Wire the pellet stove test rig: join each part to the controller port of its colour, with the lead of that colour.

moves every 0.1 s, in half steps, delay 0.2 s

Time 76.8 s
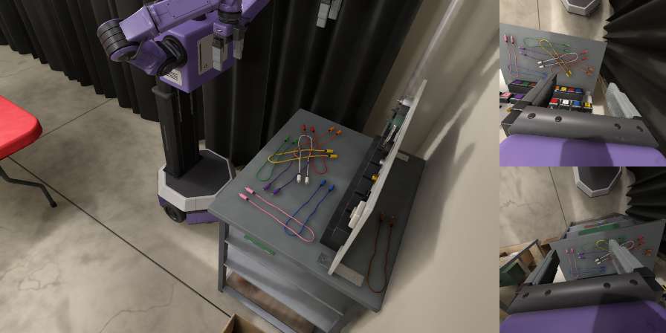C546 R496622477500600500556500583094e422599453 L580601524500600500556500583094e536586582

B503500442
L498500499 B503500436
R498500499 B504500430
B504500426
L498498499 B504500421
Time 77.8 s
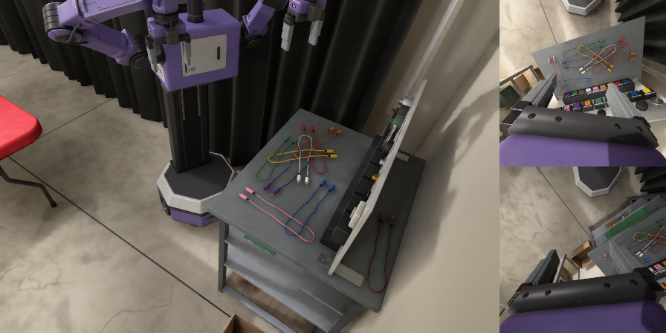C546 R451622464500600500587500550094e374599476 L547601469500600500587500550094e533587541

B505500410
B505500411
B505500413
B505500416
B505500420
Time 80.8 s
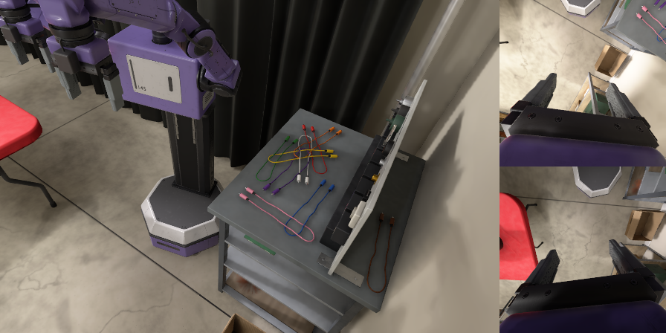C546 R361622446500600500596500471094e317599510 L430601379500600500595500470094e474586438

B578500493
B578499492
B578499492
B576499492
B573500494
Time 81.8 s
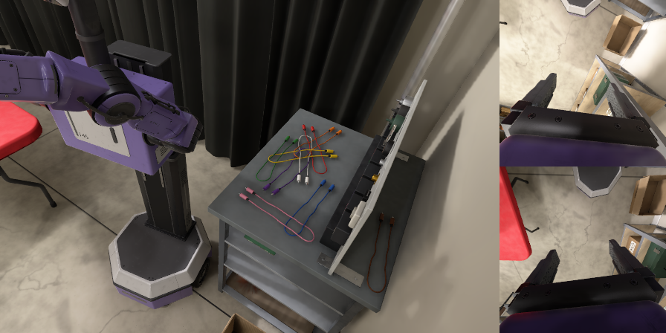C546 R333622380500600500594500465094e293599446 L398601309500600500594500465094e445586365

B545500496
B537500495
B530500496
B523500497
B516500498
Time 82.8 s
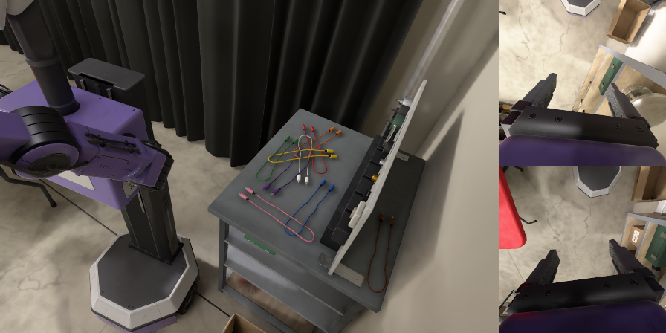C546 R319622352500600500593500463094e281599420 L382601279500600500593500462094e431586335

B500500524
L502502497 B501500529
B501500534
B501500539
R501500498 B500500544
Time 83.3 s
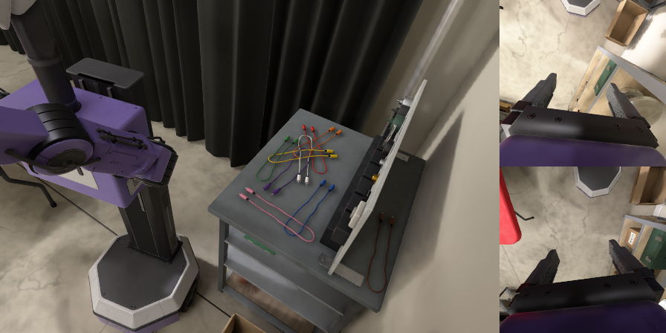C546 R323622347500600500595500469094e281599412 L391601278500600500595500468094e436586337

B501500549
L503500500 B501500554
B501500559
B501500563
R502498501 B501500567
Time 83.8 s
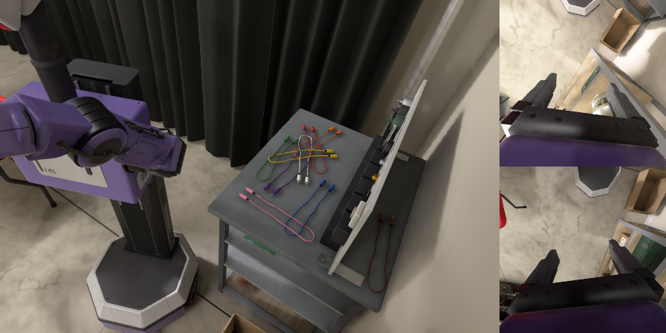C546 R335622334500600500599500484094e283599392 L413601278500600500599500484094e449586342

B501500570
B501500574
R503500500 B501500577
B501500581
L502500501 B501500584
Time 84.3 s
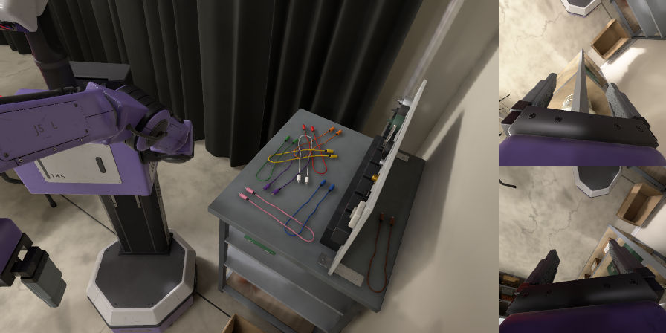C546 R359622319500600500599500510094e295599357 L449601284500600500599500510094e468586358

B502500586
L503498502 B502500588
B502500590
B501500592
B501500592
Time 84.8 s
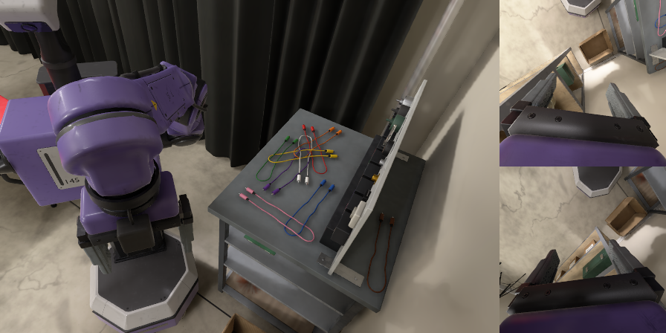C546 R386622309500600500593500536094e312599332 L482601300500600500593500536094e480586374

B501500593
B502500594
B502500595
B502500594
B501500593
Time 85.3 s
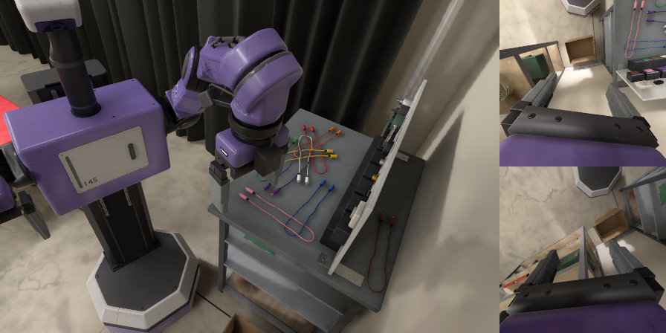C546 R421622308500600500577500564094e343599307 L515601330500600500577500564094e489586399

B501500592
B502500591
B502500590
B502500588
B501500585
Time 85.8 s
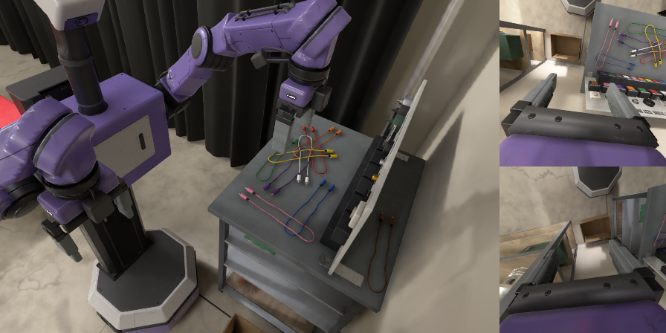C546 R454622319500600500552500585094e381599292 L536601369500600500553500585094e489586427

B501500582
L497500500 B501500579
B501500577
B502500573
B501500569
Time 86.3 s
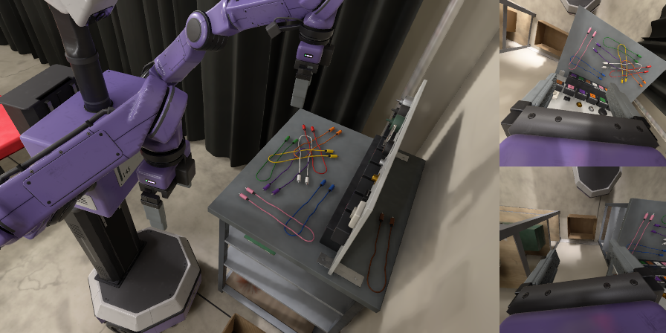C546 R480622337500600500525500597094e418599290 L544601409500600500525500597094e482586450

B501500565
B501500561
R496498499 B501500556
B501500551
L501500498 B501500547
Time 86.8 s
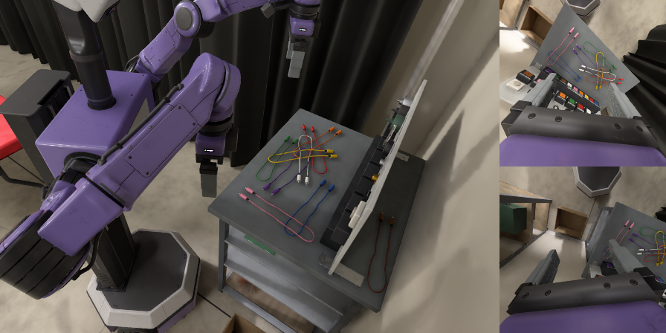C546 R497622356500600500501500600094e447599296 L541601442500600500502500600094e472586467

L500498497 B501500542
B501500537
B501500531
L500500497 B501500526
R500500497 B500500520
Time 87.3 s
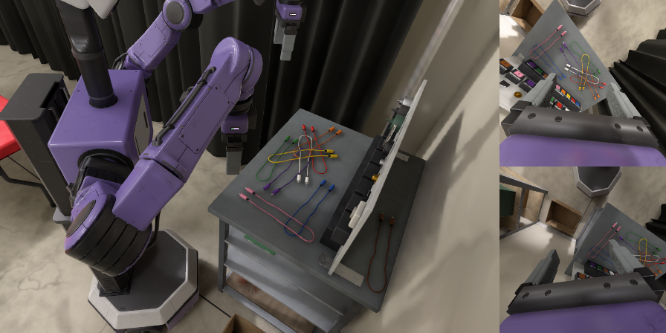C546 R505622371500600500486500599094e465599304 L535601463500600500486500599094e463586477

B500500515
L500500497 B500500509
hold
hold
hold
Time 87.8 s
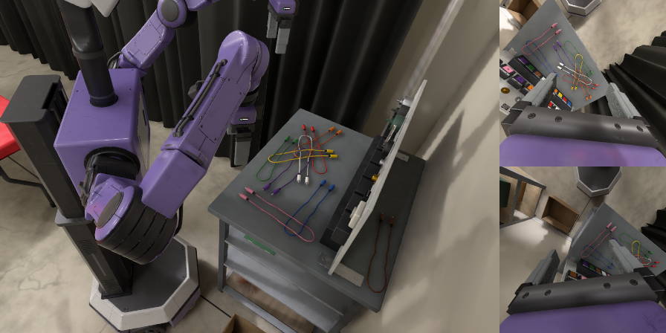C546 R507622378500600500479500598094e473599308 L532601471500600500479500598094e459586480

hold
hold
hold
R500508500e500508500 L500508500e500508500
R500522500e500522500 L500522500e500522500
R500542500e500540500 L500542500e499538502
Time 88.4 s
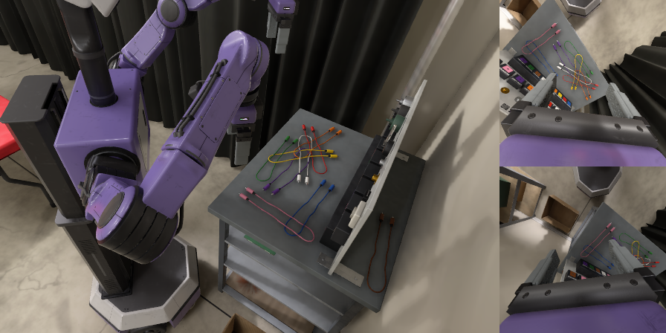C546 R507622378500600500479500598094e473599308 L532601471500600500479500598094e459586480

R500560500e501556498 L500560500e493546505
R500568500e502562497 L499568502e489550507
R500570500e502564497 L499570502e489552507
R500564500e501562498 L499564502e495556503
R499560502e500560500 L499560502e499558502
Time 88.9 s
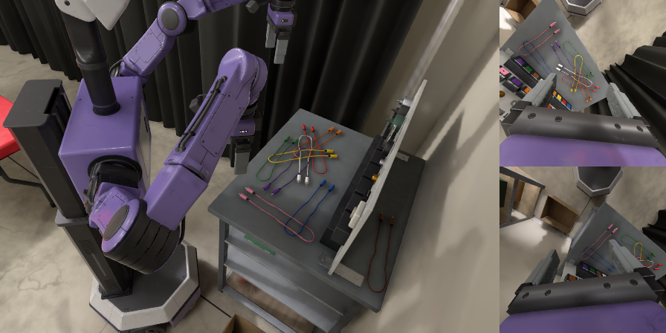C546 R507631378500600500479500598094e473606308 L532610471500600500479500598094e458592481

R500558500e500560500 L500558500e500558500
R500556500e500558500 L500558500e500558500
R500556500e500558500 L500556500e500558500
R500554500e499556502 L498554499e501558498
R499554502e499556502 L498552499e502560497
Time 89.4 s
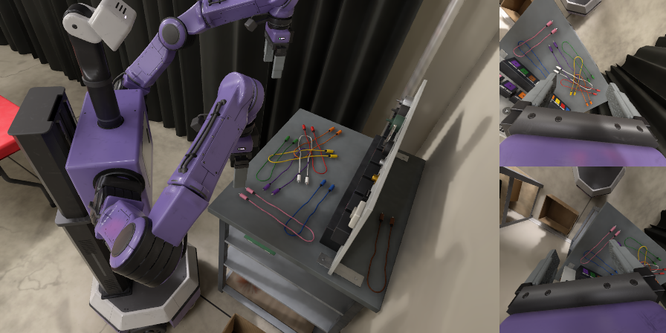C546 R507643378500600500479500598094e473618308 L532622471500600500479500598094e457603481

R499546502e498552503 L500546500e509566492
R500534500e498540503 L500534500e511554493
R500518500
hold
hold
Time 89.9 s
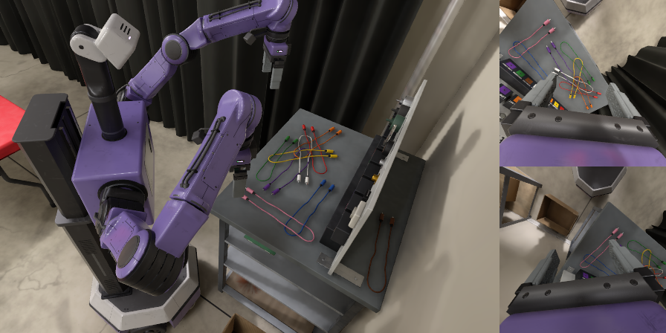C546 R507652378500600500479500598094e473628308 L532630471500600500479500598094e458614480

hold
hold
R502502497
R522508482505494494500
R547516463507486488500
R579530438513474480500
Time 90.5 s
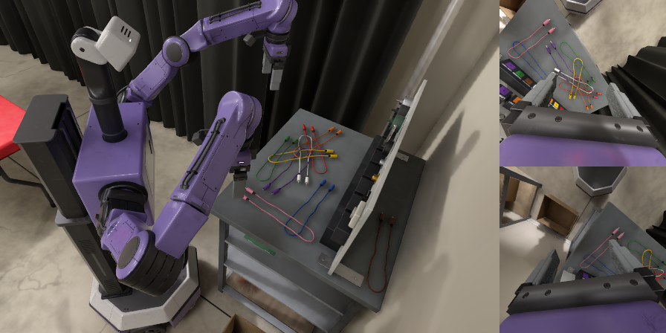C546 R507652378500600500479500598094e473629308 L532631471500600500479500598094e459616480

R607542419517466475500
R626552408519460472500
R635556403518456471494
R639558401518456471500
R640558399516458470500
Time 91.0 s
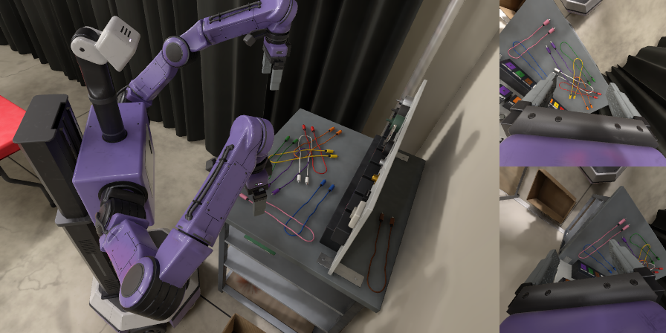C546 R522657367511599510463495593094e474642301 L532631471500600500479500598094e459616480

R640558397519460469500
R640558394522464466500
R638556390524470463500
R636554388529476459500
R637556391533482458500
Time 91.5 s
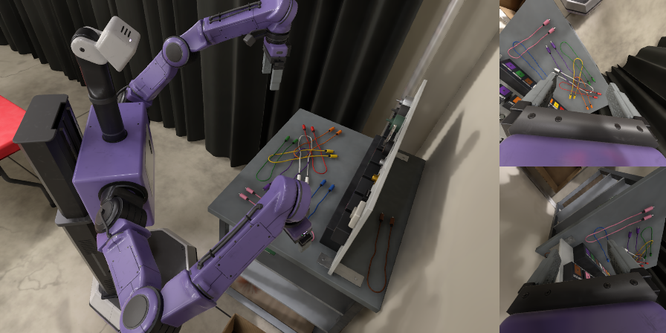C546 R548668348523593527438493578088e472656294 L532631471500600500479500598094e459616480

R640558399536486454500e505538497
R649564421540492453500
R655572449540498453500
R657582489537504456500
R652586523531510461500
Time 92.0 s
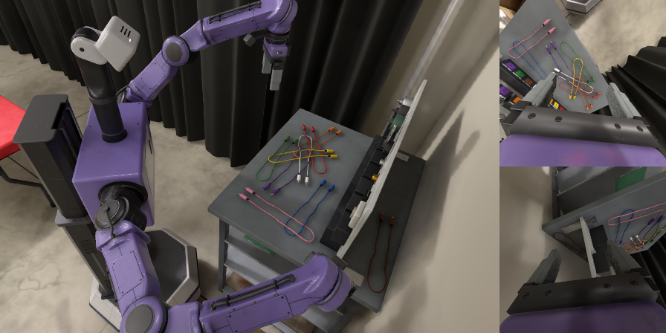C546 R574679329540577550427495568088e472664293 L532631471500600500479500598094e459616480

R643588557523512467500
R630584577518514474500
R610574584513512480500
R586562578510510487500
R561544561506508492500
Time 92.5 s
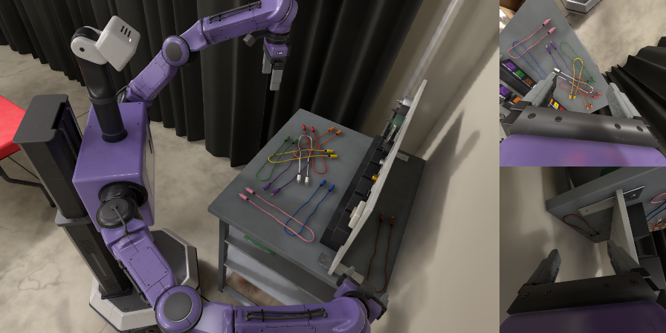C546 R604696334559552561428499570088e489670305 L532631471500600500479500598094e459616480

R539528544
R523516529502504497500
R513508516
hold
hold
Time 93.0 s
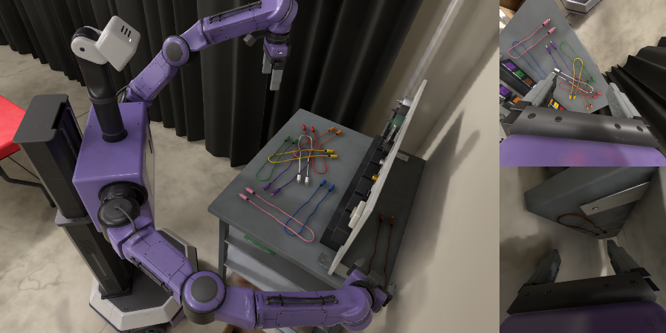C546 R613704343564548561431500572088e495673311 L532631471500600500479500598094e459616480

hold
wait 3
R500500503
hold
hold
R506520505
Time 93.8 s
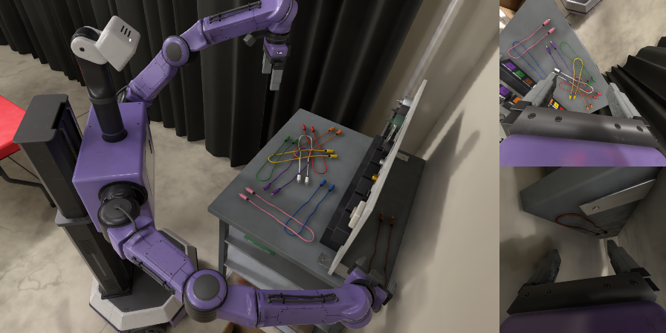C546 R614704344564547561431500573088e495674312 L532631471500600500479500598094e459616480

R511540509
R514558508
R514564508
R509558505
R505548504
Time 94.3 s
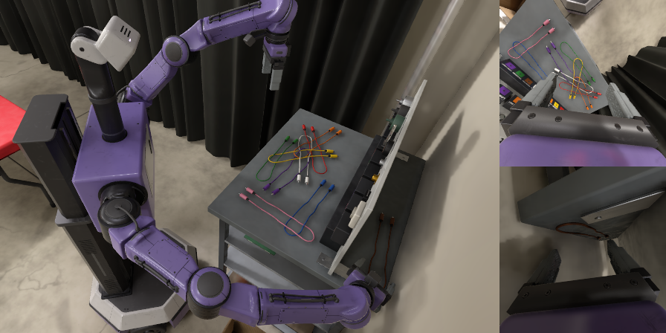C546 R616710345564547561431500573088e497676314 L532631471500600500479500598094e459616480

R503538500
R503524500
R503516500500500500500
hold
hold
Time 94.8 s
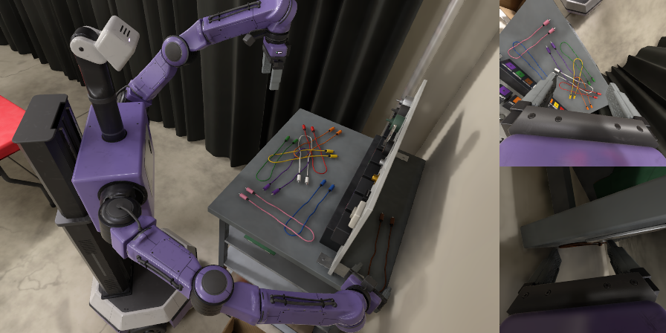C546 R616717346565547561431500573088e498680317 L532631471500600500479500598094e459616480

R503504500500500503460
R502504501500500503460
R502504501500500503460
R500504497500500500460
R501504496500500500460
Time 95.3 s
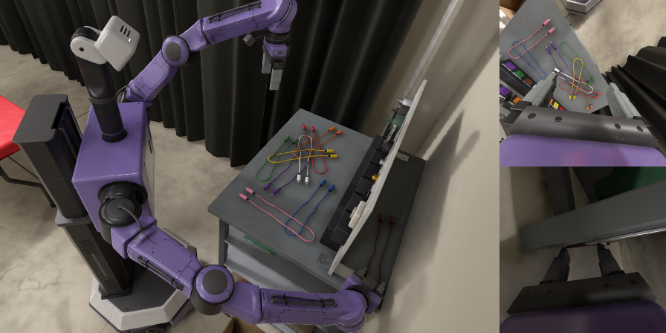C546 R617717346564547561431500573043e499680318 L532631471500600500479500598094e459616480

R501504496500500500493
hold
hold
hold
hold
R497476495500502500490e488496483
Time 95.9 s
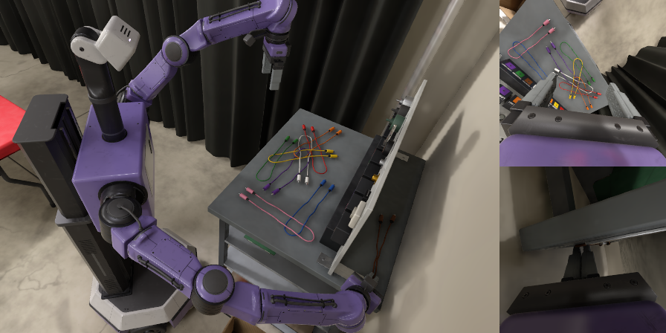C546 R617717346564546561431500573006e499680318 L532631471500600500479500598094e459616480

R492442491
R486396486501504498500
R481358485504504495500
R474334485505506494500
R472324483506506492500
R473320486506508492500 L499500502
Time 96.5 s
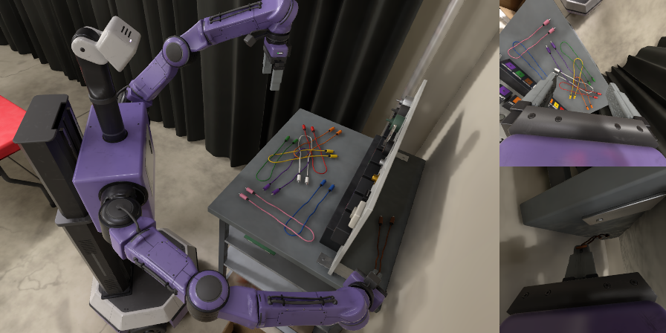C546 R615706344566546560433500574003e495676312 L532631471500600500479500598094e459616480

R471318485506508492500 L500500500
R470318486507510491500e471450475
R469316488507510491500
R469316488507510491500
R467316490507510491500
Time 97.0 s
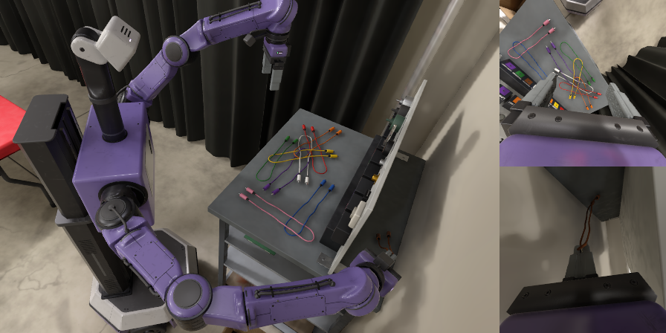C546 R610672341571540558436500577003e488664305 L532631471500600500479500598094e459616480

R467316490509512489500
R466318491509512489500
R464316494509512489500e493446515
R462318496509514489500e497442520
R461318497506514489500e498438529
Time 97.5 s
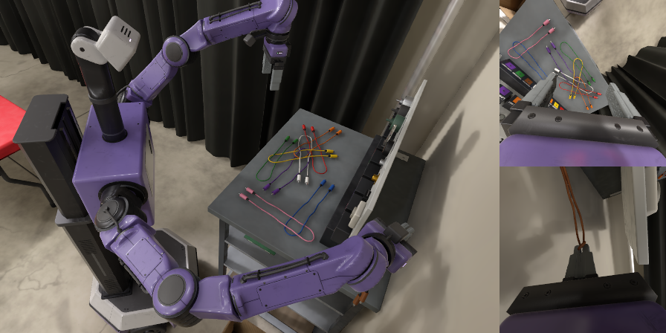C546 R604638339577532555442500582003e485654304 L532631471500600500479500598094e459616480

R458318498506516489500e497430536
R456318501506516489500
R452320503506516489500
R447322509504518488500
R442324515504518488500
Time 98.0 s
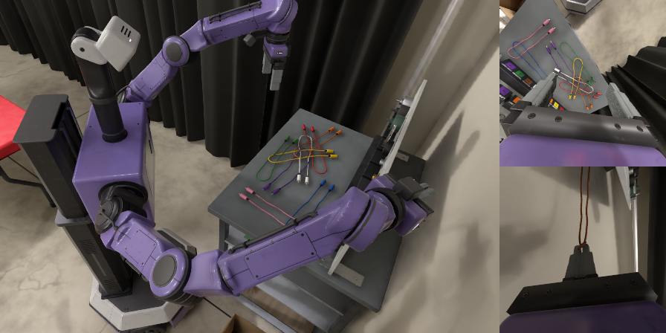C546 R597603339584524549450500586003e485641310 L532631471500600500479500598094e459616480

R436328523503520490500
R427334531503522492500
R416348546502524494500
R403364561501524496500
R393402581499524502500e452446536
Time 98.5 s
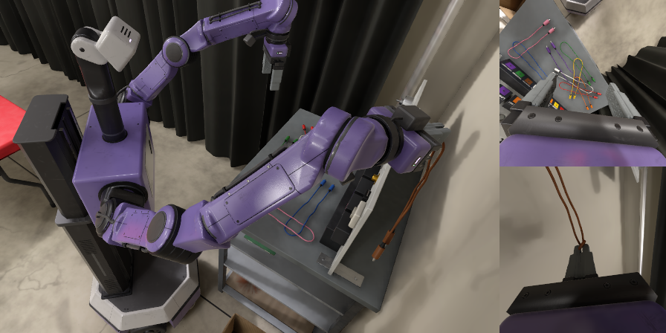C546 R586571341590518539460500592003e482624323 L532631471500600500479500598094e459616480

R389446599497520508500e452466503
R401512610494508513500
R422572612492494519500
R455626599491478524500
R483658589492464527500
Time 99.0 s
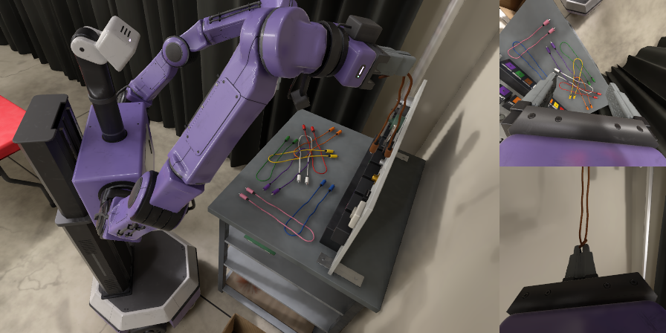C546 R567553357595519526473501596003e473614329 L532631471500600500479500598094e459616480

R505674581491454528500e528568435
R517676582489450527500e540570450
R522672591487448526500
R524662603486446524500
R518652616486448524500
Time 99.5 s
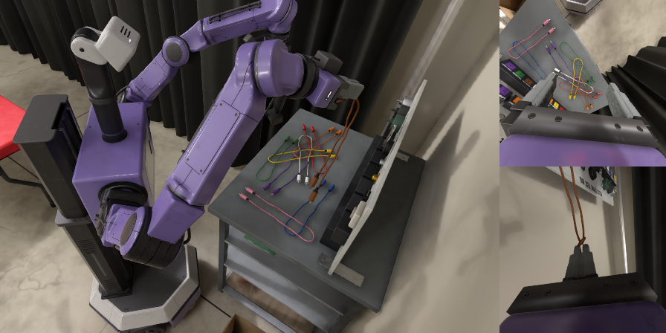C546 R563582376582537544452501588003e476625315 L532631471500600500479500598094e459616480

R509642627485450522500
R498638628485456519500e551528530
R489640624485460516500e547532524
R478650605484466513500e538538510
R472660580487472510500e527546491
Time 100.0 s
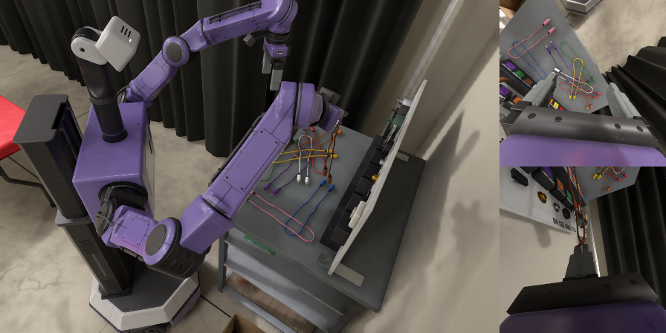C546 R566608396560551562428500570003e483630317 L532631471500600500479500598094e459616480

R466670547489478507500
R460676519492482507500
R458678492493486505500
R456676475495490503500e479576430
R455672460495492503500
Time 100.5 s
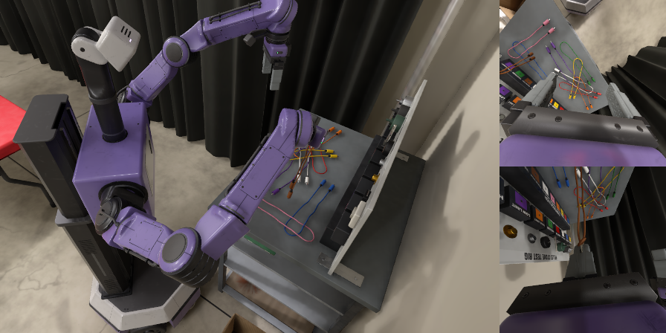C546 R561638411545560567417501555003e488639315 L532631471500600500479500598094e459616480

R457662454
R466618463
R479570478
R489528491499498502500
hold
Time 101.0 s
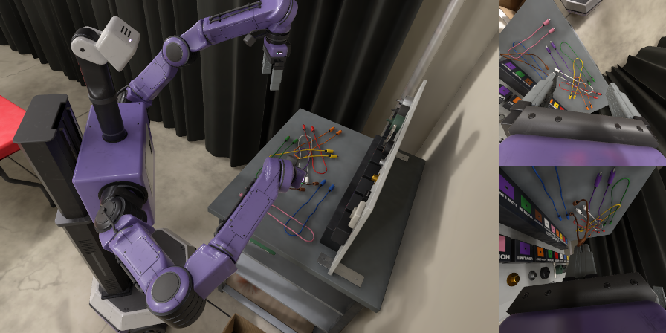C546 R553671404540562567414500551003e481654301 L532631471500600500479500598094e459616480

hold
hold
hold
R488548480
R474596459
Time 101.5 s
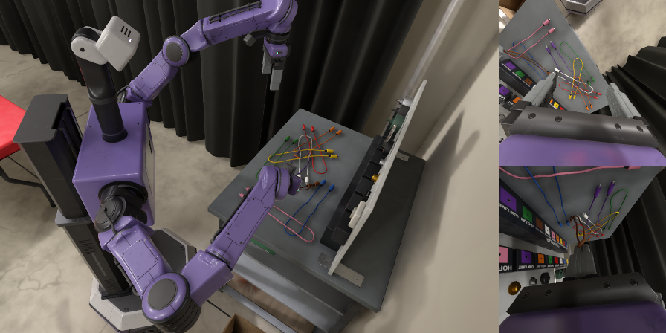C546 R552674403539563567414500550003e481654300 L532631471500600500479500598094e459616480

R461638436500498500500
R454652426
R451652420
R451646420
R454628428
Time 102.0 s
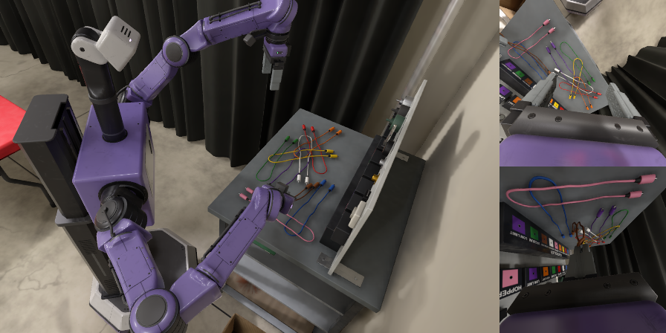C546 R548690396539563567413500550003e474662294 L532631471500600500479500598094e459616480

R460606438
R470576454
R480550467
R489528481
R493516489
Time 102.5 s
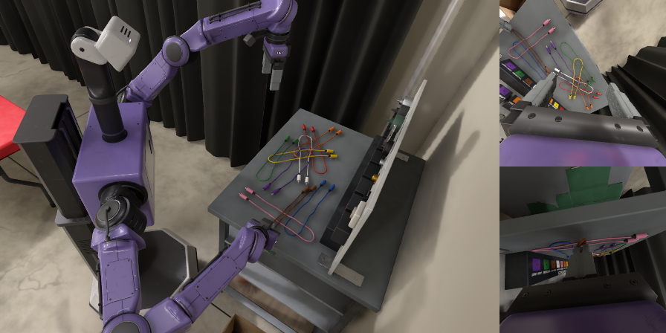C546 R540713383539563568413500550003e459672287 L532631471500600500479500598094e459616480

hold
hold
hold
hold
R500500500500500500524
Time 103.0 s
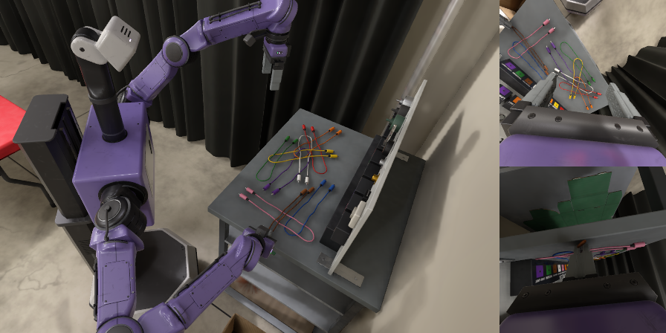C546 R538717380539563567413500550003e456674286 L532631471500600500479500598094e459616480

hold
hold
hold
R500486497497500500500
R499462494495502503500
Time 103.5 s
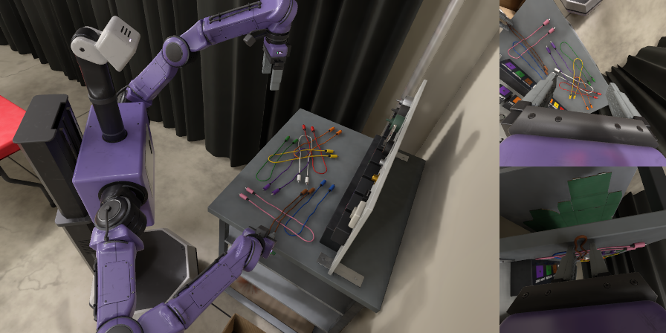C546 R538717380539563567413500550027e456674286 L532631471500600500479500598094e459616480

R494428482484504510500
R484400465470510522500
R472380442456516534500
R460372418443524544500
R451370400438532550500
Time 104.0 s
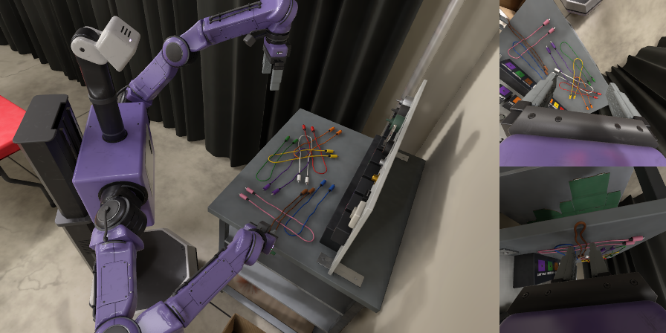C546 R537709378537568563414499551027e456673286 L532631471500600500479500598094e459616480

R444372387438538553500
R439378383444540548500
R438386385455542538500
R444402400466536524500
R455422419477530513500
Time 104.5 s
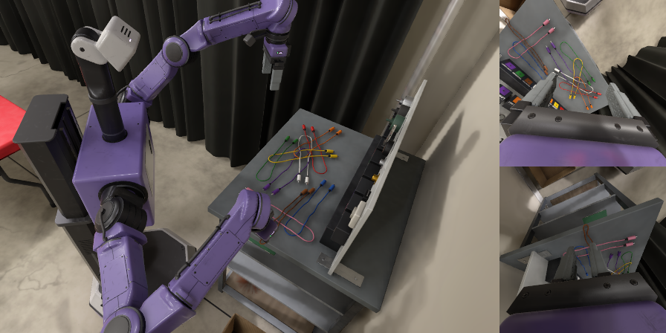C546 R528686361520594527427495568027e464664289 L532631471500600500479500598094e459616480

R469446445486522504500
R482470468
hold
hold
hold
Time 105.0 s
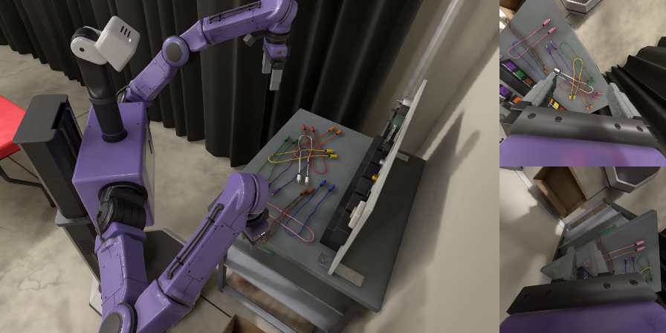C546 R520672346513599510442500581027e463661289 L532631471500600500479500598094e459616480

hold
R500498500 L500498500
R500490500e504492501 L500490500e500490500
R500472500e504476501 L500474500e500474500
R500454500e504456501 L500454500e501458498
R500438500e503442502 L499436502e507450495
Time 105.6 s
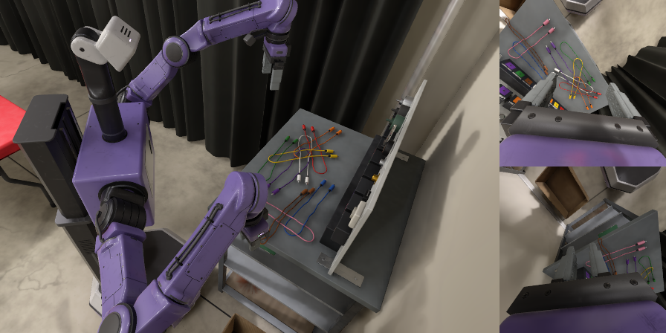C546 R520671345513599509442500582027e463661289 L532631471500600500479500598094e459616480

R500430500e503434502 L499428502e512450491
R500430500e503434502 L500430500e509448492
R500442500e500440500 L500442500e499438502
R500462500e498456499 L500462500e491442508
hold
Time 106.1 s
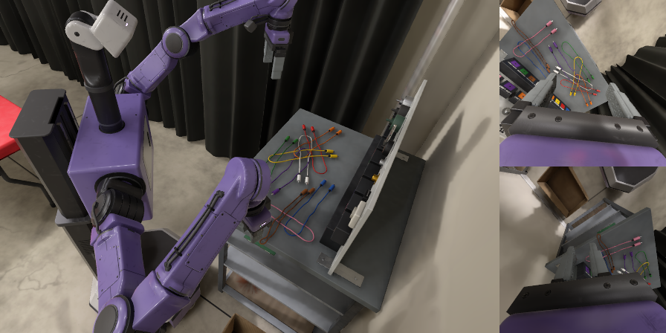C546 R520660345513599509442500582027e464651289 L532620471500600500479500598094e460608479

hold
hold
hold
R500498500
hold
